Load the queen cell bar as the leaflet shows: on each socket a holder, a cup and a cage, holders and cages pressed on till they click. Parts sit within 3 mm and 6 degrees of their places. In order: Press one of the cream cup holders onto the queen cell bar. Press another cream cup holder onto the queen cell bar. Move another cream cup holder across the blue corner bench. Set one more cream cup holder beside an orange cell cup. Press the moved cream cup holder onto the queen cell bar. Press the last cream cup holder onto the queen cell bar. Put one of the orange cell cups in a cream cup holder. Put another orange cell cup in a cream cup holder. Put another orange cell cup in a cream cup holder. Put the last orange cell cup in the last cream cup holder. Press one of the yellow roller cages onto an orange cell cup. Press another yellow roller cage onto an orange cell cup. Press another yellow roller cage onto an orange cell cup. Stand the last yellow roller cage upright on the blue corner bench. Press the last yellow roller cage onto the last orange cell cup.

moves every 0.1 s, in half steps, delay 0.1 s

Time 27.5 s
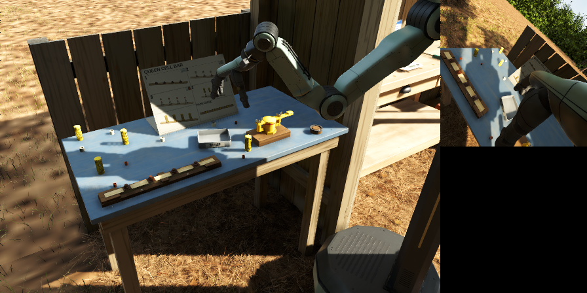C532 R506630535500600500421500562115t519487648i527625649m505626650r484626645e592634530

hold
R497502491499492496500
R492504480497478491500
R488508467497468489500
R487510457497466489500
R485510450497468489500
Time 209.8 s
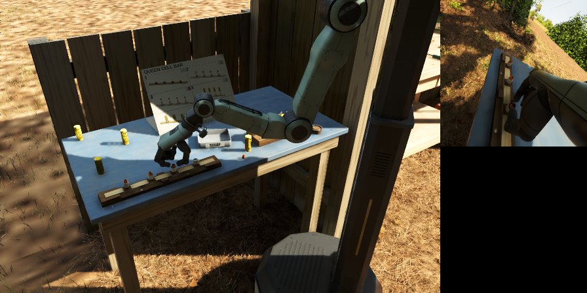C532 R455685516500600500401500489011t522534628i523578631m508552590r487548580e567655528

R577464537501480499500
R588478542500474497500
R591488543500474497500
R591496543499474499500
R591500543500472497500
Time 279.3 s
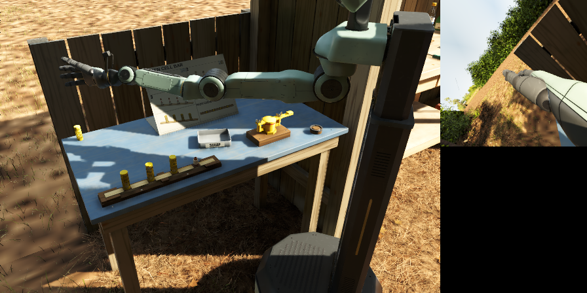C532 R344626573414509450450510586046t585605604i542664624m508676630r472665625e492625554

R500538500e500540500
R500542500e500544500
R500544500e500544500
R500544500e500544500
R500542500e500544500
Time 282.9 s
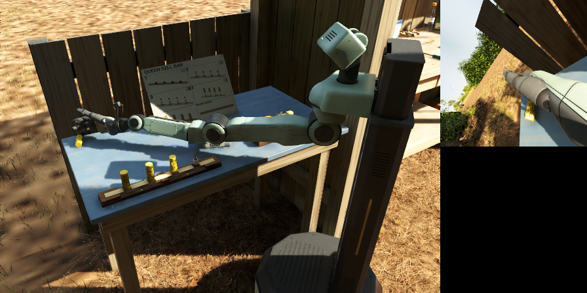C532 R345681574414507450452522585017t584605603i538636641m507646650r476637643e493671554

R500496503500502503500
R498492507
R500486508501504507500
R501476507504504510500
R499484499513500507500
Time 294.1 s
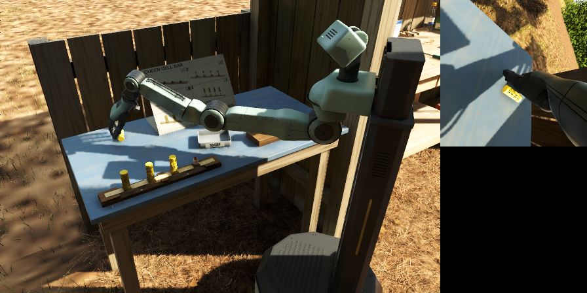C532 R396688590521592534402522499009t584605604i537629644m507637653r477628645e492657555

R500460500e500460497
R500450500e499450499
R500448500e499448499
R500454500e501456499
R500458500e500458497
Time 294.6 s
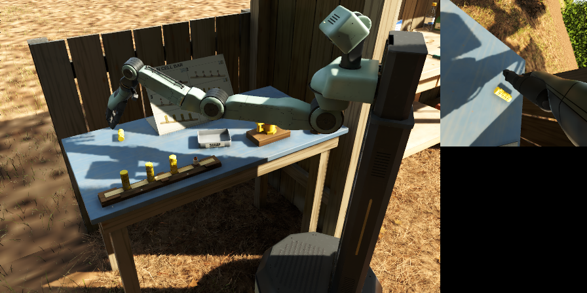C532 R396675590521592534402522499009t584605604i537629644m507637653r477628645e492645555

R500458500e500458497
R500456500e500456500
R501456501e499456499
R501456501e499458499
R500460500e500462497
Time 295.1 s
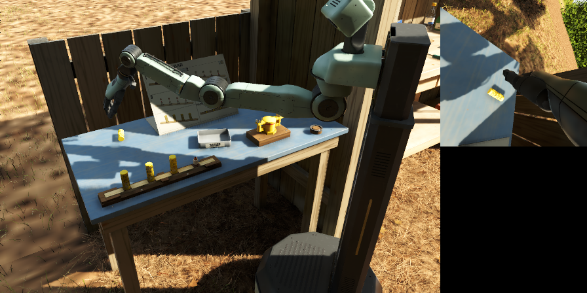C532 R396663590521592534402522499009t584605604i537629644m507637653r477628645e492632555

R500462500e499462499
R500464500e500464500
R500462500e500462500
R500460500e500460500
R500462500e500462497
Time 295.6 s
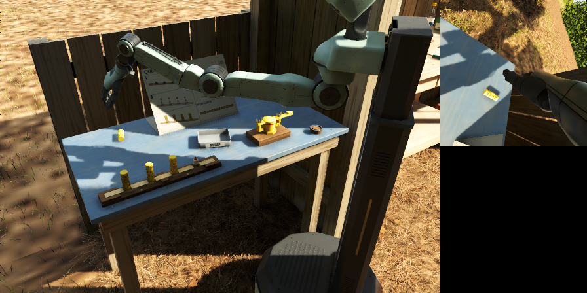C532 R396652590520592534402522499009t584605604i537629644m507637653r477628645e492622555

R501460499e500462497
R501456499e499456499
R500454500e500452497
R500454500e499454499
R500460500e499460499
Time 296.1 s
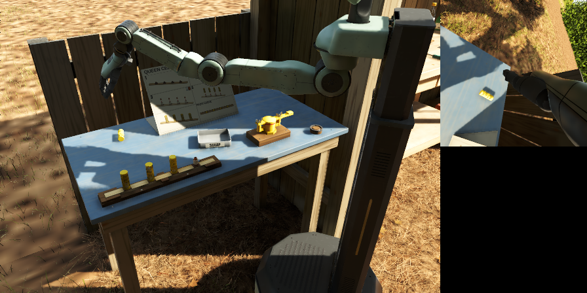C532 R396640590521592534402522499009t584605604i537629644m507637653r477628645e492610555

R500462500e500460497
R500458500e499458499
R500458500e500458497
R500458500e500458500
R500460500e500460500
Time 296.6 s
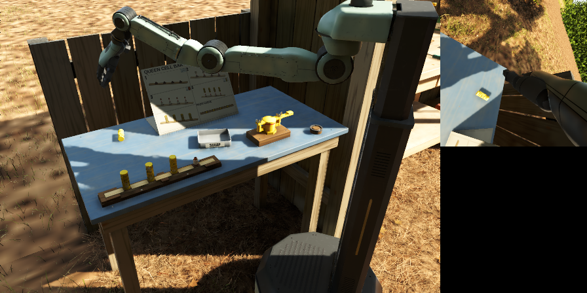C532 R396629590521592534402522499009t584605604i537629644m507637653r477628645e492599555

R501464501e500464500
R501470501e500470500
R500478500
R500486500e500486500
R500494500501500499500
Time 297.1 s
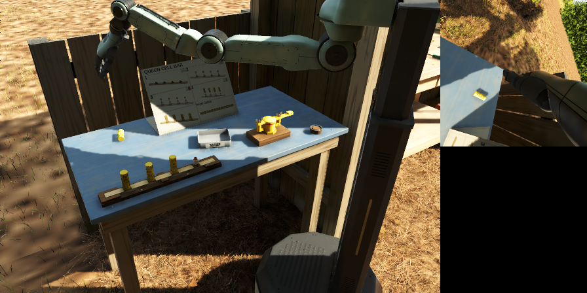C532 R397621590521592534402522499009t584605604i537629644m507637653r477628645e492589555

R500496500
hold
hold
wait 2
Rt505489507i498500501m499491501r500499501
Rt503454529i492499503m498457497r502474502
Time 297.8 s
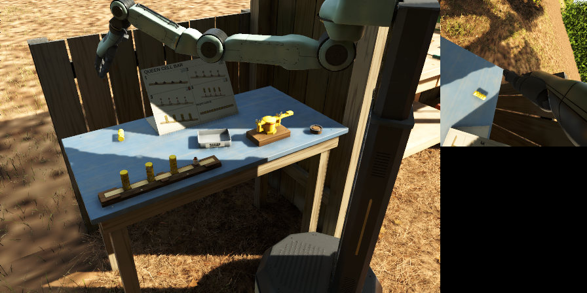C532 R397621590521591535403522499009t585605604i537629644m507637653r477628645e492589555

Rt476417544i490497504m499428473r507436484
Rt437400536i488493504m501429442r509427453
Rt435424517i491496502m502459445r507450436
Rt456460501i493498501m502488465r503483456
Rt484484496r501497482
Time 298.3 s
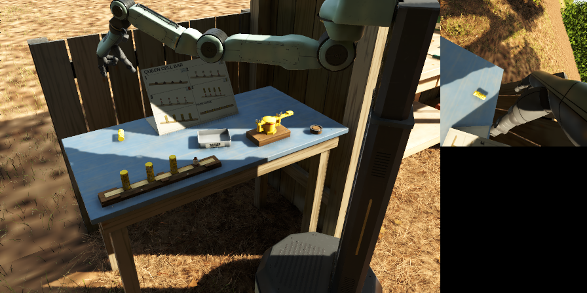C532 R397620590521591535403522499073t530496650i522625648m507552597r487549593e492589555

Rt494495498m500500495r500499493
R499504499501500501500t497501500i499498500r500500494
R497526494507496504500t498506501i500496501
R496554490513492507500t499509501i500494501
R492580486514490509500t500511501i500494500
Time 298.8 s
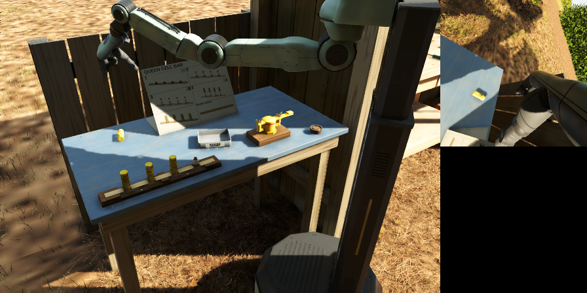C532 R396624590518591538402520498074t519492649i520618651m508552590r487549580e492594554

R489594483515488510500t500511500i500494499
R490600481517488509500t500510500
R492600483517490509500t500510500
R490600484515490510500t500510500i500497499
R489600483515488510500t500510500i500493500
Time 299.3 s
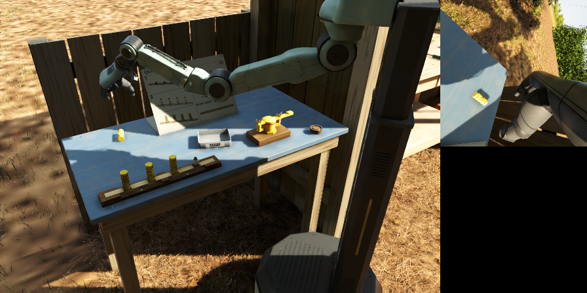C532 R393650586505585553401512490053t519508649i520609650m507552590r487549580e497623548

R490600484515488510500t500509500i500490500
R492600483514488512500t500509500i500490500
R492600483515488513500t500509500i500489500
R492596486515490513500i500489500
R495578489513490510500t500502500i500495500
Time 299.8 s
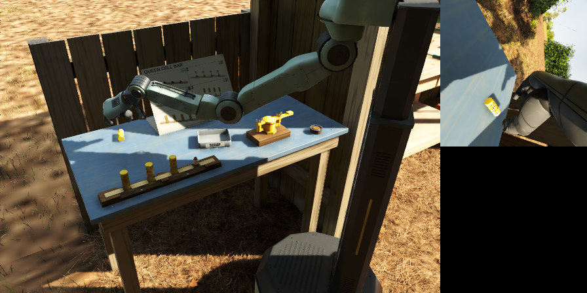C532 R389678582491576564402504481032t519522649i520595650m508552590r487549580e506642542

R497554491511490509500t500501500i500495500
R499532496507494507500t500503499i500495499
R499516499t501513498i501486498m500500497r500500497
R500506500501498501500t500502499i500497499m500501500r500499500
Rt500497500i499502500m500500501r500500501
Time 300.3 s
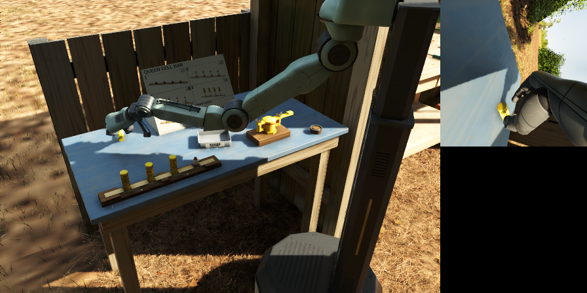C532 R388688581483571569403500476016t520532648i521581649m508552588r487548578e512650540

Ri499506501
Rm500500501
hold
hold
R497502500
R493508501
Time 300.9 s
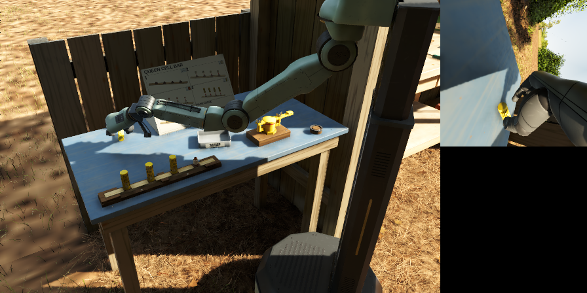C532 R388689581482571568403500475026t519525648i520588650m508552590r487549580e512650540

R490514507
R491520514
R493524521
R494524525
R497518520
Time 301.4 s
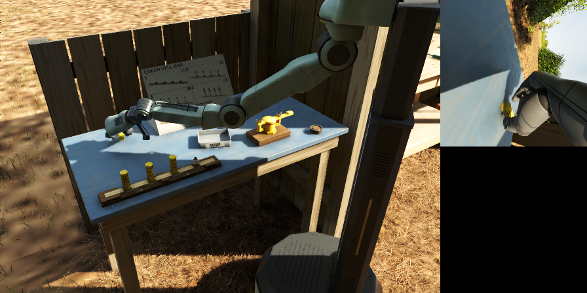C532 R386693584483571569403500475026t519525648i520588650m508552590r487549580e509647542

R498510510
hold
R500500500
Rt500502500i500498500
Rt500505500i500495500
hold
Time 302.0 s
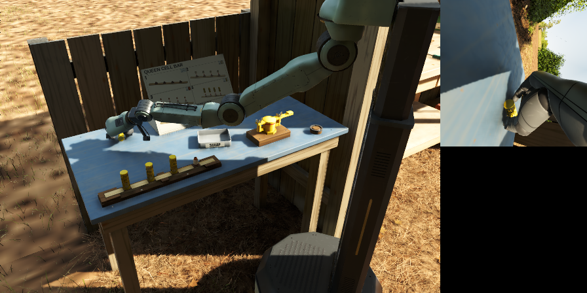C532 R385696586482571569403500475025t520526648i520587650m508552590r487549580e508645543

R500500500i500495500
Rt500503500i500495500
Ri500495500
Rt500503500i501495500
Rt500503500i501495500
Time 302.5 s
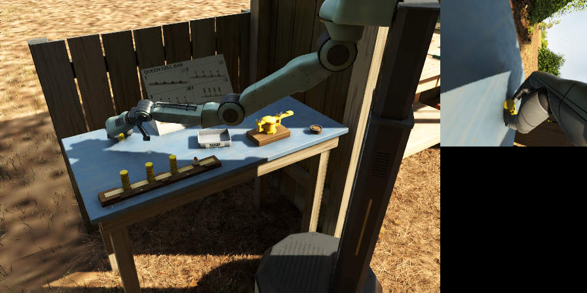C532 R385696586482571568403500475016t520531648i520579650m508552590r487549580e508645543

Rt500503500i501495500
Rt500503500i500495500
Rt499500500i500498499
Rt500505499i500495498m500500498r500500499
Rt501510498i501490497m500499496r500500496
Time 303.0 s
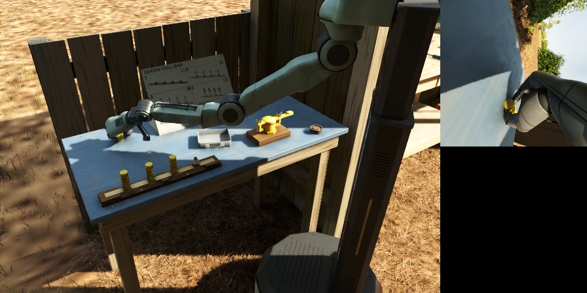C532 R385696586482571568403500475012t519532649i521575650m508552590r487549580e508645543

Rt502513497i502489497
Rm500500496r500500496
Rt501513497i502488497m500500496r500500497
Rm500500496r500500497
Rm500500496r500500497
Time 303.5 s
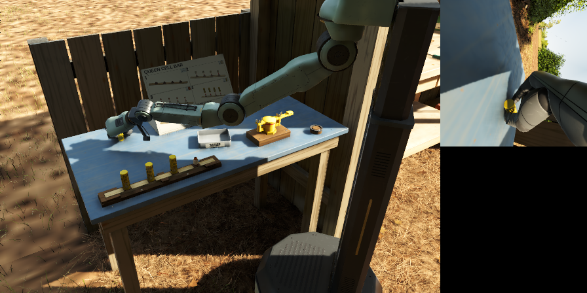C532 R385696586482571568403500475009t519534648i522574650m508552584r487549574e508645543

Rt502512497m500500496r500501497
hold
R500490500m500500496r500501497e500486500
R500476500e500472500
R500460500m500501497r500501497e500462500
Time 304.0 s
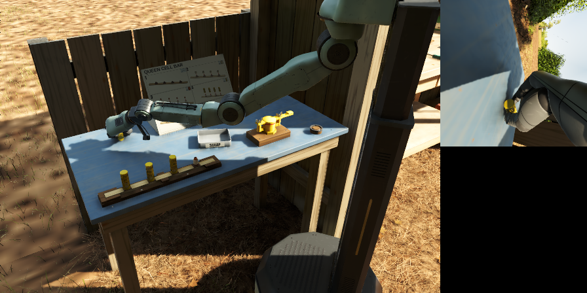C532 R385694586482571569403500475009t519534648i521574650m508552578r487550570e508644543

R501452499e500462500
R500452500e500460500
R500458500e500460500
R500460500e500460500
R500458500e500460500
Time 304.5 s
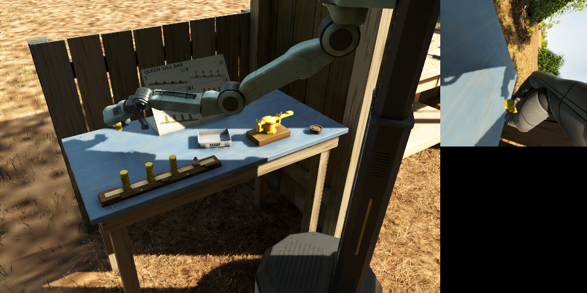C532 R385682586482571569403500475010t519534648i521574650m508553576r487551568e508633543

R500460500e500460500
R500466500e500460500
R500480500e500464500
hold
hold
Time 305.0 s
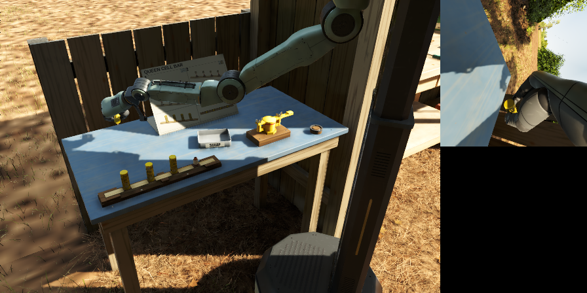C532 R385673586483571568403500475010t519534648i521574650m508553576r487551568e508623543

hold
hold
hold
R509498494486504497500
R514498489469508494500
R521500485463510491500
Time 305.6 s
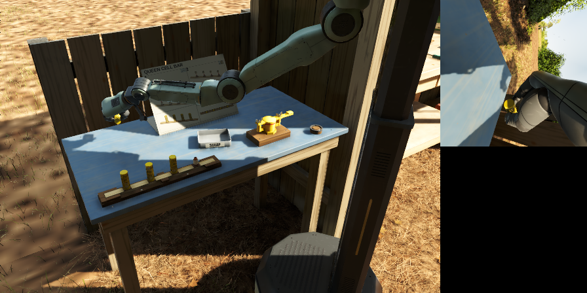C532 R386674586484574566403500476010t519534648i521574650m508553576r487551568e508622544

R529502481463510491500
R531506478463508494500
R530506479463508494500
R530506479463510494500
R530506479463510494500
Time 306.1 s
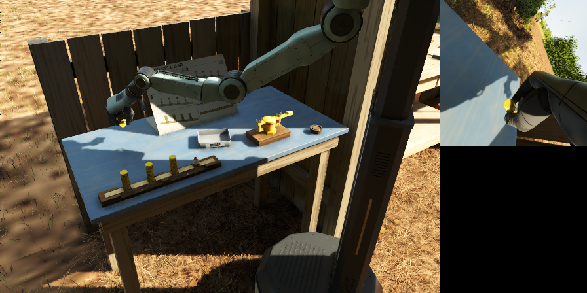C532 R394675579493592538401499485010t519534648i521574650m508553576r487551568e510624547

R531506478462510495500t503512497m500501500r499501499
R531506481462510495500
R531508481462508495500
R530508479463508497500
R531508481462510498500
